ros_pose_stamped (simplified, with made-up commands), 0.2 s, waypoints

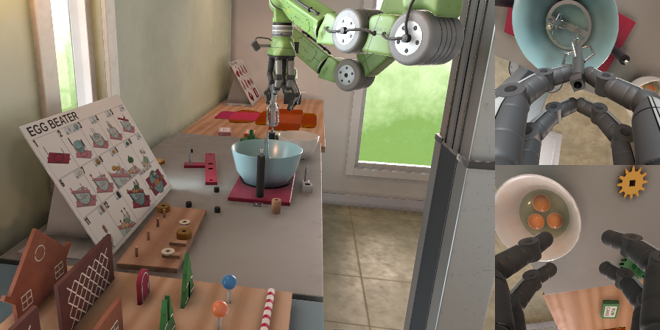R 392 -434 1007, 0 0 -100, 98 -18 0, 46, tips 19 -31 146, 18 31 146, -18 31 147, -18 -31 147. L 381 -156 1101, -1 0 -100, 38 -92 0, 7, tips 18 11 146, 18 -12 146, -18 -5 145, -18 4 145. Base. Camera 283 1093 1269, 14 -94 -31, -99 -16 3
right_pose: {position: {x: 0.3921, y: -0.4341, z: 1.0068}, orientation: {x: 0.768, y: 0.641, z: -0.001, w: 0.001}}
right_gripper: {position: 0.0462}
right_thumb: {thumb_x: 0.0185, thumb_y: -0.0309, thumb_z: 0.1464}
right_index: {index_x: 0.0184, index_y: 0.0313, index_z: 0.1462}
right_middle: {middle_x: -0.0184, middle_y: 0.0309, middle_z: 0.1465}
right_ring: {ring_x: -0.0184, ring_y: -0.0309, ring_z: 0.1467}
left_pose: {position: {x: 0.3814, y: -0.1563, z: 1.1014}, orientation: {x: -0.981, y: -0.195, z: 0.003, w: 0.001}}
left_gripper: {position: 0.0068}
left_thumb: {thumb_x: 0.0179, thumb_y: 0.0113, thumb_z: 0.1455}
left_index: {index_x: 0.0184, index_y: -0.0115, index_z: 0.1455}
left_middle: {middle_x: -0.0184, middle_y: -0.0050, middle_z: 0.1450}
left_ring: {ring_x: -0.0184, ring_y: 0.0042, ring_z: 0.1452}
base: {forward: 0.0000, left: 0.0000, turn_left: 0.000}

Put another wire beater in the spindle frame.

right_pose: {position: {x: 0.3922, y: -0.4335, z: 1.0070}, orientation: {x: 0.768, y: 0.641, z: -0.001, w: 0.002}}
right_thumb: {thumb_x: 0.0185, thumb_y: -0.0308, thumb_z: 0.1464}
right_index: {index_x: 0.0184, index_y: 0.0324, index_z: 0.1467}
right_middle: {middle_x: -0.0184, middle_y: 0.0310, middle_z: 0.1464}
right_ring: {ring_x: -0.0184, ring_y: -0.0317, ring_z: 0.1467}
left_pose: {position: {x: 0.3879, y: -0.1529, z: 1.0987}, orientation: {x: -0.980, y: -0.200, z: 0.001, w: -0.001}}
left_gripper: {position: 0.0000}
left_thumb: {thumb_x: 0.0181, thumb_y: -0.0159, thumb_z: 0.1290}
left_index: {index_x: 0.0184, index_y: 0.0271, index_z: 0.1191}
left_middle: {middle_x: -0.0184, middle_y: 0.0309, middle_z: 0.1176}
left_ring: {ring_x: -0.0184, ring_y: -0.0322, ring_z: 0.1169}
base: {forward: 0.0003, left: -0.0007, turn_left: -0.001}
